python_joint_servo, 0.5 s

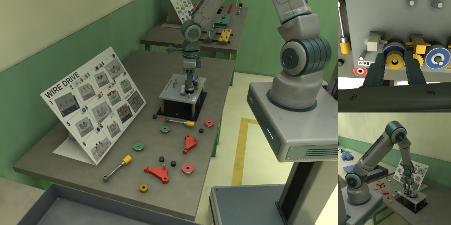R joints 70 38 44 125 -47 35 -161, 391 -224 135, -1 1 -100, -19 -98 0, 29. Torso joints 595. Base. Camera 512 746 677, -3 -81 -58, -100 4 -1
arm.servo_j([1.229, 0.658, 0.763, 2.189, -0.815, 0.619, -2.814])
arm.gripper.move(0.029)
torso.move(0.595)
base.move(0.000, 0.000, 0.000)

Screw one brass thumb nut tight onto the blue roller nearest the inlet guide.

arm.servo_j([1.227, 0.656, 0.761, 2.191, -0.815, 0.617, -2.812])
arm.gripper.move(0.000)
